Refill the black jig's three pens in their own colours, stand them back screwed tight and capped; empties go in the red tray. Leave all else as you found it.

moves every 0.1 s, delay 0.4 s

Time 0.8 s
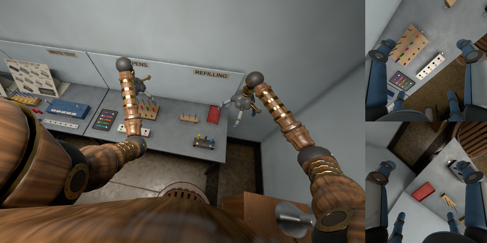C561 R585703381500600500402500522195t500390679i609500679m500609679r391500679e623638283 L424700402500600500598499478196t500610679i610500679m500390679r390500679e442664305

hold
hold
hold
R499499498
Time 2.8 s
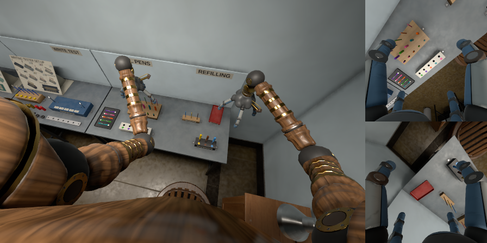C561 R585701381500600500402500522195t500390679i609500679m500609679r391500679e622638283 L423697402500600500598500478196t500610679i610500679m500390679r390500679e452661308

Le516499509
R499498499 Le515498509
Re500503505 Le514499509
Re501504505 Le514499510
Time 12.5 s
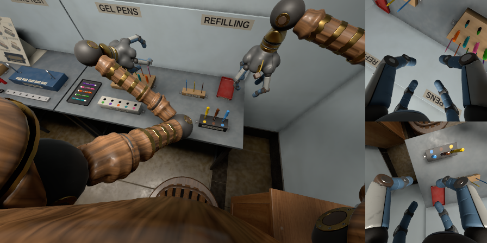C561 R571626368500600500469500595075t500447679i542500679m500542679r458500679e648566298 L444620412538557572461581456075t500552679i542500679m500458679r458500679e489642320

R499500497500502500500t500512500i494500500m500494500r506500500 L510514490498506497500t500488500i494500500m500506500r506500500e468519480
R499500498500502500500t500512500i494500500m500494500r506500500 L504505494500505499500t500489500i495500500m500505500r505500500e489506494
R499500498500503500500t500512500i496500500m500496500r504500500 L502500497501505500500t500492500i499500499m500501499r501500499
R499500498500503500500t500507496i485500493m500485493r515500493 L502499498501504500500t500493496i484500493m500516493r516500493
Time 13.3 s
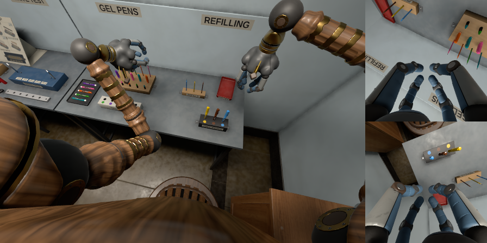C561 R570626367500600500476500597024t500477679i521500679m500521679r479500679e648566298 L447622409546559567455580460026t500524679i522500678m500478678r478500678e458659311

R497500497500504500500 L502499496501506501500t500497499i494500497m500506497r506500497e486502500
R496501496500508500500 L504499494502511501500t500494497i489499494m500511494r511499494e474504498
R495502494500510500500 L504499492502514501500t500503503i507500504m500493504r493500504e467504498
R494502494500510500500 L503500491503515500500t500506504m500490505e467503498
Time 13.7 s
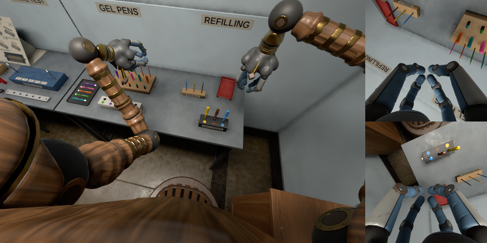C561 R570626366500600500480500598022t500479679i520500678m500520678r480500678e648567298 L447622408549559564452579463006t500515674i510501673m500489673r490501673e455659312

R493503493500512500500 L505500490504518500500e469502498
R491505491500517500500 L508500487507524499500e470501497
R490506490500521500500 L510499485511529497500e470500496
R490506489500522500500 L511500484514530494500e472501493
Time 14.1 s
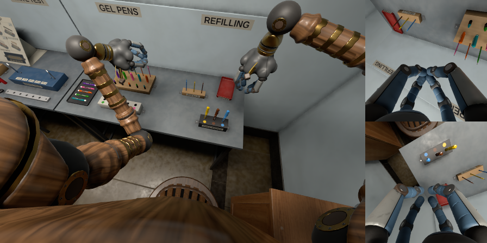C561 R568627364500600500492500600022t500479679i521500679m500521679r479500679e648567298 L450622406557559557445579474012t500517677i514501676m500485676r486501676e443661311

R489505488500522500500 L511500483516529492500e476502491
R489505488500522500500e497503503 L512500483518527490500e479503489
R489506488500522500500e497503504 L512500483520525488500e484503489
R490507489500522500500e497506503 L512501483521523486500e495504489
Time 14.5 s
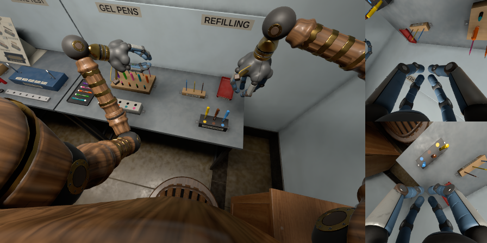C561 R564630361500600500520500598022t500479679i521500679m500521679r479500679e648569299 L454621400577552538442581506022t500521679i520500679m500479679r480500679e430662308

R490507489500521500500e497509503 L513501483522521484500
R491507489500521500500e497507503 L514501483523518481500
R492508490500520500500e498508502 L514501483524514479500
R493510492500515501500e498509501 L514501483525511478500
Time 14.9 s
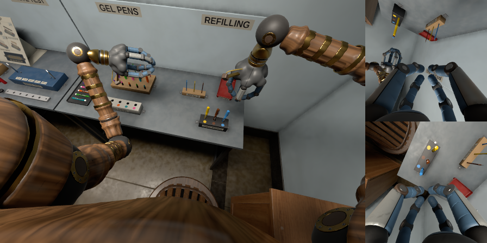C561 R560633356500600500552500586022t500479679i521500679m500521679r479500679e647571300 L461621392594531516465580548022t500521679i520500679m500479679r480500679e424663303

R495513493500511501500 L514502483525508477500
R496514494500510500500 L514501483524505476500
R496513495500508500500 L514501482523502475500
R497511497500504500500 L514502483522499475500
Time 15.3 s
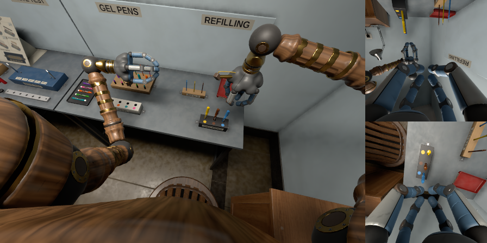C561 R555637352500600500577500564022t500479679i521500679m500521679r479500679e646574301 L468621383600496494507557582022t500521679i520500679m500479679r480500679e428667297

R499510498500502500500 L512502485518497477500
R499508498 L509501490512497483500
R499507499 L505500493507497490500
L502500496503498495500
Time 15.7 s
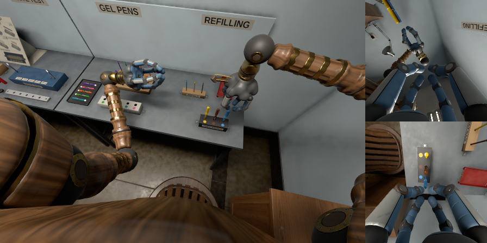C561 R554643350500600500584500555022t500479679i521500679m500521679r479500679e645578301 L473620376593467485524523594022t500521679i520500679m500479679r480500679e434670289

L500500498501500499500
R500499498 L500499499
hold
hold
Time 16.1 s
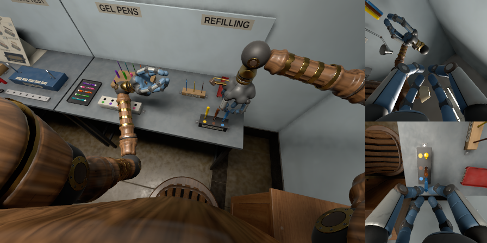C561 R553647350500600500584500554022t500479679i521500679m500521679r479500679e645580301 L476620373585450482522502598022t500521679i520500679m500479679r480500679e436671284

hold
L500499498
R499499498
L499499498
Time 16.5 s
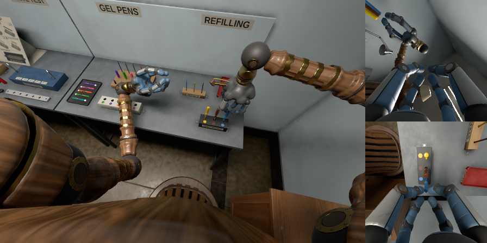C561 R554647350500600500584500554022t500479679i521500679m500521679r479500679e645580300 L476620372585450481522501597022t500521679i520500679m500479679r480500679e436671284

hold
hold
R500504499
R500510499
R500516499e499507499
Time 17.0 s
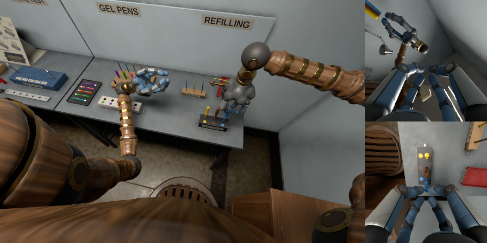C561 R553646350500600500584500554022t500479679i521500679m500521679r479500679e645580300 L476620372585450481522501597022t500521679i520500679m500479679r480500679e436671284

R501520499e500507498
R501517499e499510498
R500512499t500503500i498500500m500498500r502500500e499508499
R500506499t500505500i495500500m500495500r505500500 L500499499
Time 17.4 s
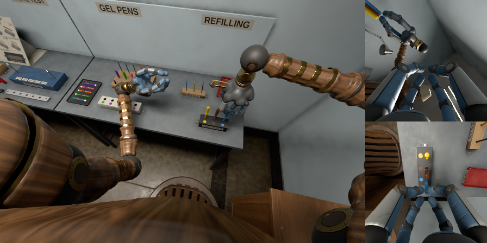C561 R554651350500600500584500554022t500479679i521500679m500521679r479500679e645582300 L476620372585450481522501597022t500521679i520500679m500479679r480500679e436671284

Rt500505500
Rt500505500i495500500m500495500r505500500
Rt500505500i495500500m500495500r505500500
Rt500501500i495500500m500499500r505500500
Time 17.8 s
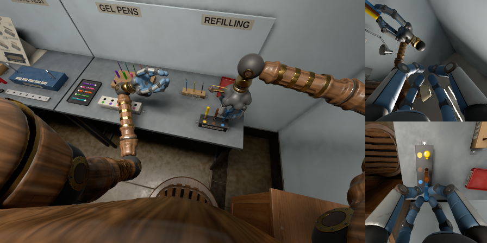C561 R554657350500600500584500554017t500482679i519500679m500519679r481500679e645585299 L476620372585450481522501597022t500521679i520500679m500479679r480500679e436671284

Rt500502498i497500498m500496498r503500498
Rt500505496i493500495m500492495r507500495
Rt500509495i489500493m500488493r511500493
Rm500488493
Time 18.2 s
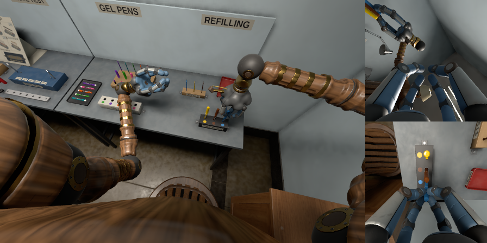C561 R554657350500600500584500554011t500486680i515500680m500516680r485500680e645585299 L476620372585450481522501597022t500521679i520500679m500479679r480500679e436671284

R499498499
R499491499
R500482499t500507496m500489494
R500466498
R500452499e500474506
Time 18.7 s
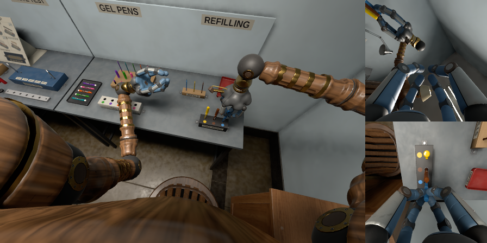C561 R554657350500600500584500554008t500487678i514500679m500514679r486500679e645585299 L476620372585450481522501597022t500521679i520500679m500479679r480500679e436671284

R499444499500501500500e501468506
R497440500500501501500e501469505
R495439501500501504500e499473504
R490441503501503508500e502480500
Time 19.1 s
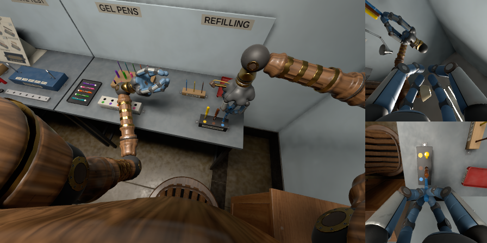C561 R554639350500600500584500554008t500487678i514500679m500514679r486500679e645578300 L476620372585450481522501597022t500521679i520500679m500479679r480500679e436671284

R483445506502505514500e502493498
R477451508503506519500e504507495
R473465509503507524500e503523493
R470478510502508526500e505538490
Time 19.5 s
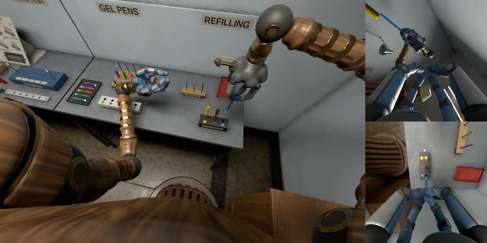C561 R551616351493600502585505552008t500487678i514500679m500514679r486500679e646565301 L476620372585450481522501597022t500521679i520500679m500479679r480500679e436671284

R469489511502509527500
R468495512502508528500
R468498511501507528500
R468499511500507528500
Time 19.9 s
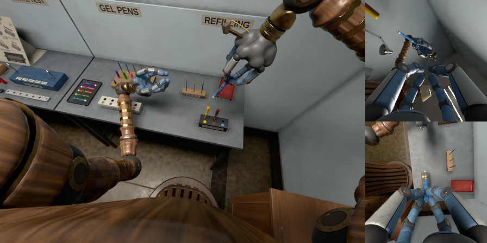C561 R539600355462592508584531544008t500487678i514500679m500514679r486500679e648573299 L476620372585450481522501597022t500521679i520500679m500479679r480500679e436671284

R468500510500506527500e484562485
R470501509500505524500
R475503507500504516500
R481506505500502508500
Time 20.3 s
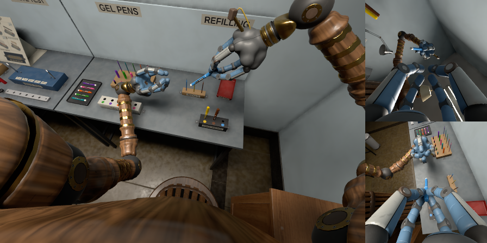C561 R522597361427566515567566534008t500487678i514500679m500514679r486500679e645598293 L476620372585450481522501597022t500521679i520500679m500479679r480500679e436671284

R489504502
R496501499
hold
hold
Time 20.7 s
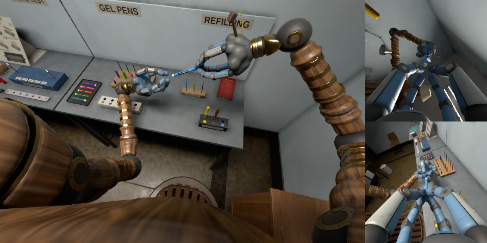C561 R513598364416551518554578531008t500487678i514500679m500514679r486500679e638615291 L476620372585450481522501597022t500521679i520500679m500479679r480500679e436671284

hold
R494503500
R488506502t500513493i481501488m500480488r519499488
R479511503t500521487i470501479m500470479r530500479
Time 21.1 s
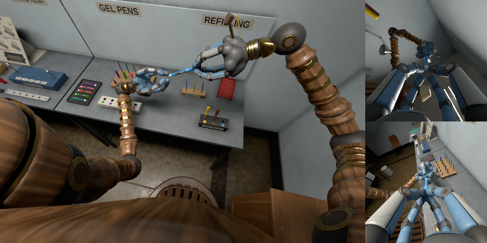C561 R512599364416550519554578531008t500487678i514500679m500514679r486500679e637616291 L476620372585450481522501597022t500521679i520500679m500479679r480500679e436671284

R472515504t500523484i467501475m500466475r533500475e486506512
R469517505m501466475r533499475e484506513
R470516505t500522485e483507512
R477512503501500501500e487506509
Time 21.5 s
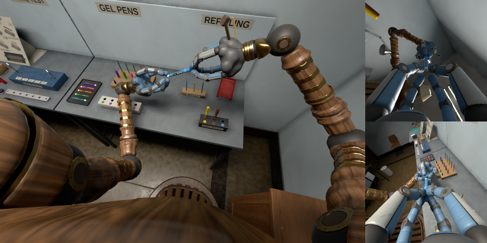C561 R505603366416550518554578531006t500488678i513500678m500514678r487500678e634617293 L476620372585450481522501597022t500521679i520500679m500479679r480500679e436671284

R486508501i468501476e492504505
R494503500e495502503
Re498501501
hold
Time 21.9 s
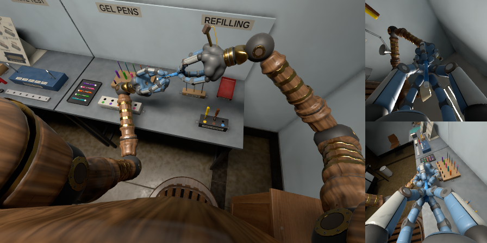C561 R495609368415550518553579532006t500488678i513500678m500514678r487501678e628620298 L476620372585450481522501597022t500521679i520500679m500479679r480500679e437671284

Lt500497500i497500500m500503500r503500500
Lt500495500i494500500m500505500r506500500
Lt500495500m500505500
R500499498 Lt500495500i494500499m500505500r506500499
Lt500495500i494500500m500505500r506500500
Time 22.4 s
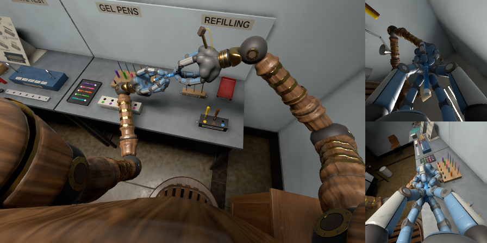C561 R493610368415549519553579532006t500488678i513500678m500514678r487501678e627620299 L476620372585450481522501597022t500521679i520500679m500479679r480500679e436671284

Lt500495500i499500500m500506500r501500500
Lt500499499i497500498m500503499r503500498
Lt500490493i483500489m500515490r517500489
Lt500481487i471500480m500527480r529500480
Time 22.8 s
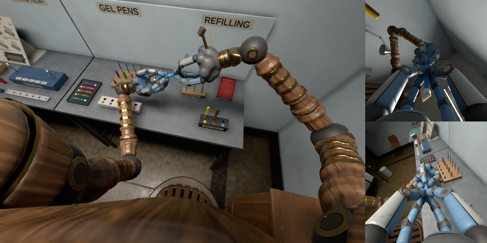C561 R493610368415549519553579532006t500488678i513500678m500514678r487501678e627620299 L476620372585450481522501597010t500514679i514500680m500485679r485500680e436671284

Lt500476483i464500473m500534473r536500473
Lt500477484m500533475
Li466499474
R501499499 Li466498475
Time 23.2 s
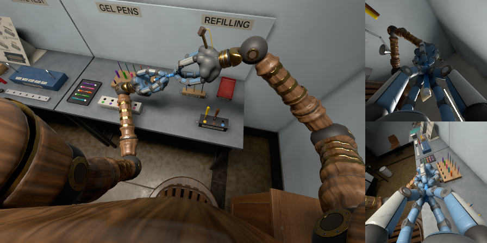C561 R493610368415549519553579532006t500488678i513500678m500514678r487501678e627620299 L476620372585450481522501597005t500512678i512501678m500488678r487500679e436671284

R505497498i468502477m501465474
R509494497
R513491496
R515490496
R512492496
R509494497
